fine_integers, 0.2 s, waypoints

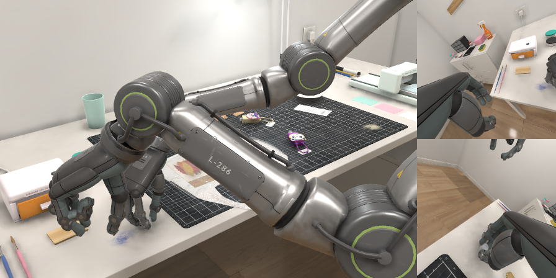R 734 18 21, 0 0 -100, 50 87 0, 8, tips 19 41 148, 29 67 149, 7 67 149, -12 51 67, -26 50 60. L 728 267 196, 0 0 -100, -100 0 0, 33, tips 18 -30 148, 28 -81 149, 7 -81 149, -12 -48 79, -25 -47 71. Camera 456 776 611, 15 -88 -44, -99 -16 -2
73388,1815,2097,-8140,-30325,38,819,1872,4111,14774,2872,6722,14934,682,6697,14861,-1186,5075,6671,-2607,4972,6040,72846,26737,19604,22210,-22205,-24,3263,1779,-3040,14769,2813,-8065,14876,746,-8102,14851,-1172,-4812,7881,-2543,-4651,7120

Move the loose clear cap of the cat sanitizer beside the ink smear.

73422,1709,1550,-8194,-30346,9,0,1822,4361,14724,2822,6522,14884,682,6547,14811,-1239,5059,6733,-2546,4937,6063,72832,26712,19618,22215,-22212,-22,3244,1737,-3106,14777,2786,-8000,14868,744,-8034,14845,-1186,-4811,7880,-2541,-4696,7062
